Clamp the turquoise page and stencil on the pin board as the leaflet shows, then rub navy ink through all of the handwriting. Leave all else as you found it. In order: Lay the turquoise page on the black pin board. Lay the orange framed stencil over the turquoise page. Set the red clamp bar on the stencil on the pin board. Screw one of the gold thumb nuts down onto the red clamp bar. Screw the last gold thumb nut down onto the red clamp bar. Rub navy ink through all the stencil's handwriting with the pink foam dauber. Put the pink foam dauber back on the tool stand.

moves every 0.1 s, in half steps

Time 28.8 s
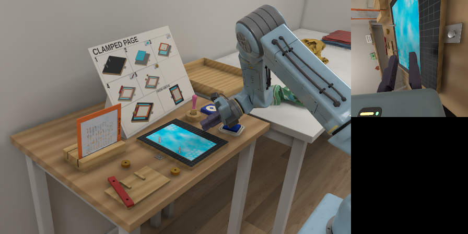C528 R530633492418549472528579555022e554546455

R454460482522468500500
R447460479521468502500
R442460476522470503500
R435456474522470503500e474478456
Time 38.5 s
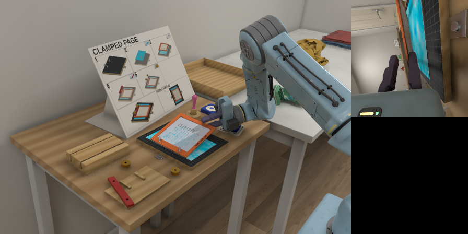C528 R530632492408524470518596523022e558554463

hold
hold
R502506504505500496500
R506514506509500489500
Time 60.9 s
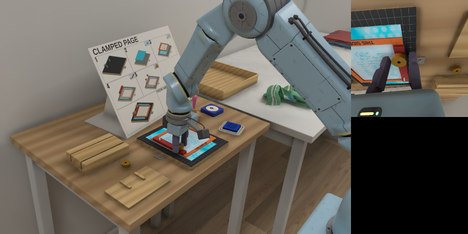C528 R510637464500600500458500409036e540526417

R518498495502382501500e537482531
R520500499502386501500
R518500502501382498500
R516500508501384498500
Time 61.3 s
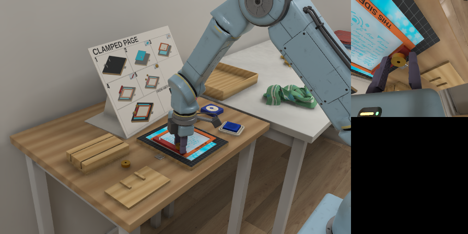C528 R514637464500600500543500410036e548523425

R515500510500382500500
R515500514499382502500
R511500517500384500500
R505500518500386500500e530506539
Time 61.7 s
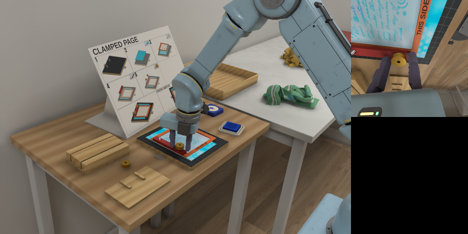C528 R517637467500600500597500476036e557522435

R502500516500390500500
R496500509500432500500
R491500503500476500464
R491500499
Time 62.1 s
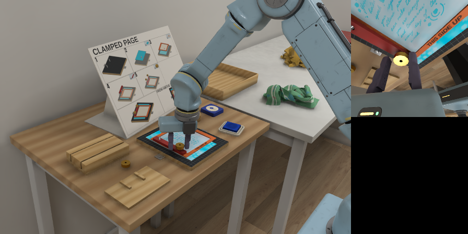C528 R516637469500600500598500518033e560524440

hold
hold
hold
hold
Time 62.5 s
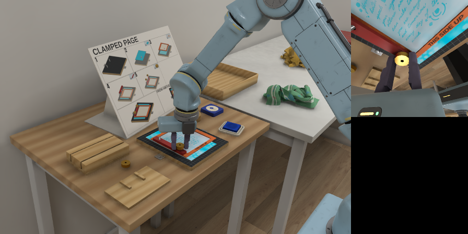C528 R515637468500600500598500517025e560524440

R501500498500508500500
R502502494500550500500
R499502490500594500500
R499502487500614500500
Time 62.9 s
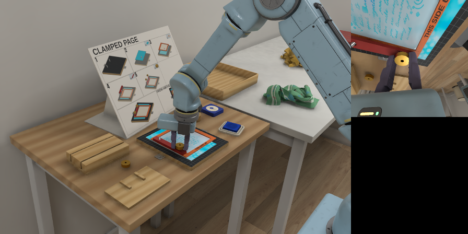C528 R515637467500600500596500472025e557523437

R496502488500618500500
R492502490500618500500e462500456
R491502492500618500500e460502455
R490502493500620500500e459506457
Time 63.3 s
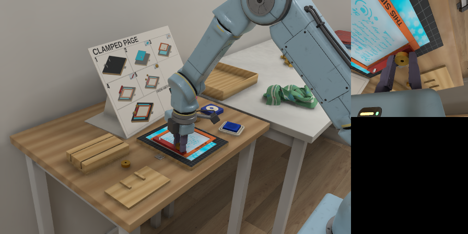C528 R513637465500600500538500408025e550523428

R491502496500618500500e461510458
R489502498498616499500e461514460
R490502501498616499500e462516463
R491502503498616499500e460520462
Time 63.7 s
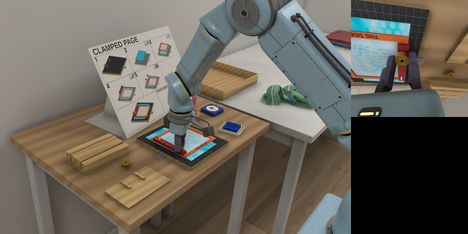C528 R511637465500600500453500412025e542525419

R491502506498618499500
R493502507498618499500
R495502508500618500500
R498502511500618500500
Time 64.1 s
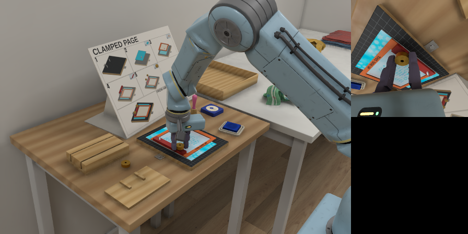C528 R509637468500600501402500481025e533531411

R501502510497616501500
R503502509497616501500e463538469
R505502508500616500500
R507502507500616500500
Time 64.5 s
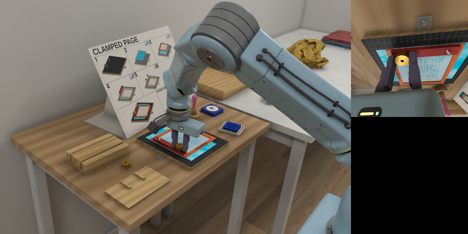C528 R510637470500600501417500555025e526538405

R508502505499616502500
R509502504499618502500
R511502502500616500500e469548470
R511502498498618499500e468554469
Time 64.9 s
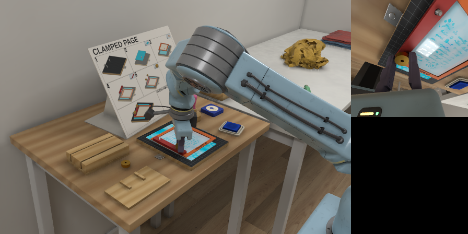C528 R512637471500600501490499599025e519547399

R512502496499616502500
R510502495499616502500
R510502492500616500500
R508502488498618499500
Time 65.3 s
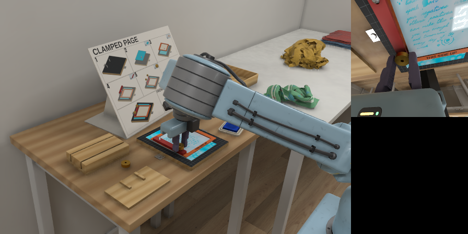C528 R515637470500600500577500564025e514558393

R506502487500618500500e478560471
R503502488500618500500e479566470
R502502487500610500500
R498502492500568500500
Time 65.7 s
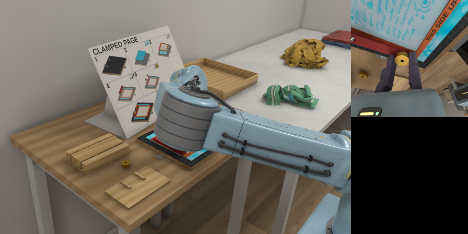C528 R516637468500600501600500493025e510570387

R499502497500524500500
hold
hold
R500502500500498500511
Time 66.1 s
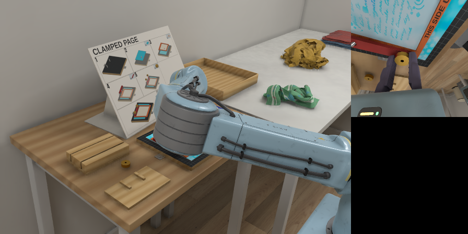C528 R516637468500600501598500482025e510572386

hold
hold
R498502499
hold
R504500498
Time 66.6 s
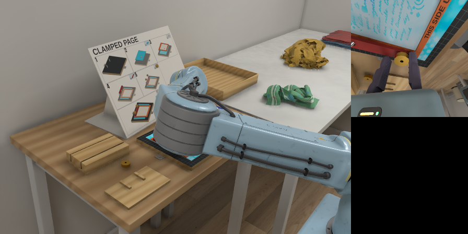C528 R516637467500600501599500483036e510572386

R510500499500492500500
R507500507500452500500
R502500516500408500500
R495498518500386500500
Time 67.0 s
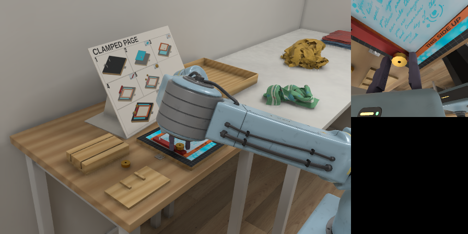C528 R517637469500600500596500529036e511566389

R493498517500382500500
R490500515500382500500e520452532
R485500512500382500500
R484498506501384498500
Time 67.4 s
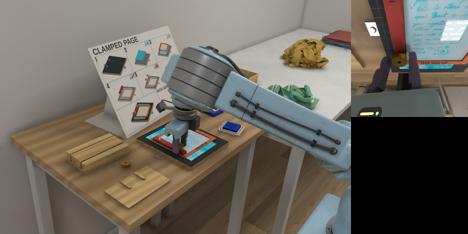C528 R514637472500600500538500592036e515555396

R482498505500382500500
R481500500500384500500
R482500498500384500500
R484498492500384500500e525462521
